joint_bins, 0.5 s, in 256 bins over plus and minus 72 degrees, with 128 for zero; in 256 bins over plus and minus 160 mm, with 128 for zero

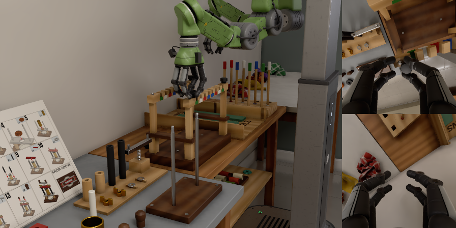R joints 21 -6 78 42 119 151 42, 503 -347 1038, 1 3 -100, 56 83 3, 33, tips 18 -25 146, 18 25 147, -18 24 146, -18 -25 147. L joints 77 -17 81 50 117 152 110, 177 596 1019, 1 -1 -100, -34 -94 1, 16, tips 20 17 146, 18 -15 145, -18 -15 146, -18 15 145. Torso joints 795. Base. Camera -407 1739 1301, 48 -84 -26, -87 -49 -2

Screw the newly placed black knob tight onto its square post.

128 128 129 128 128 128 128 66 128 128 128 128 128 128 128 128 128 128 128 128 128 130 125 130 123 133 186 0 128 110 118 128 152 114 128 153 113 128 104 113 127 128 128 128
